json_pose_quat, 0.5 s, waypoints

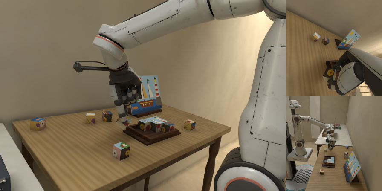R 511 -40 109, -19 -18 -97, 71 -71 -1, 18, tips 22 40 176, 21 95 178, 9 64 89, -15 61 79, -31 59 72. Base. Camera -23 416 349, 69 -70 -21, -69 -71 11
{"arm": {"position": [0.511, -0.040, 0.109], "rotation": [0.048, 0.916, 0.380, -0.122], "gripper": 0.018, "thumb": [0.022, 0.040, 0.176], "index": [0.021, 0.095, 0.178], "middle": [0.009, 0.064, 0.089], "ring": [-0.015, 0.061, 0.079], "little": [-0.031, 0.059, 0.072]}, "base": [0.000, 0.000, 0.000]}

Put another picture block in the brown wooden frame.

{"arm": {"position": [0.535, -0.096, 0.101], "rotation": [0.180, 0.774, 0.551, -0.254], "gripper": 0.004, "thumb": [0.023, 0.060, 0.170], "index": [0.024, 0.075, 0.172], "ring": [-0.015, 0.062, 0.079]}}
